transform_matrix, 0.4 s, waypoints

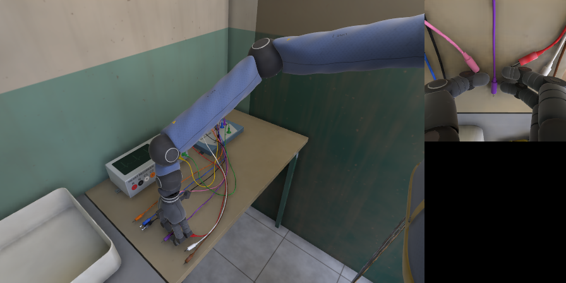R 721 158 5, 1 11 -99, -99 15 1, 20, tips 0 -22 159, 15 20 160, -15 20 160. Base. Camera 309 452 778, 48 -64 -60, -81 -59 -2
matrix: -0.148 -0.989 0.009 0.721 -0.983 0.148 0.109 0.158 -0.109 0.007 -0.994 0.005; gripper: 0.020; thumb: 0.000 -0.022 0.159; index: 0.015 0.020 0.160; middle: -0.015 0.020 0.160
base: 0.000 0.000 0.000

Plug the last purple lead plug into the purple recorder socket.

matrix: -0.149 -0.989 0.007 0.723 -0.983 0.149 0.108 0.167 -0.108 0.009 -0.994 0.005
